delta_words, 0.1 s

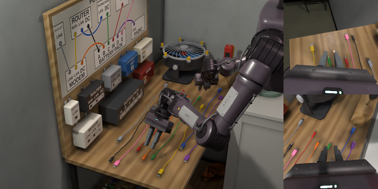R 301 1004 1779, -4 82 56, 100 0 8, 22. L 25 1003 1311, -39 82 -42, -74 0 67, 22. Base. Camera 1085, 0 50 86, 100 1 0

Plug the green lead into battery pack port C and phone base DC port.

R left 4 down 7 away 6 cw 9 L right 5 down 8 away 7 ccw 4
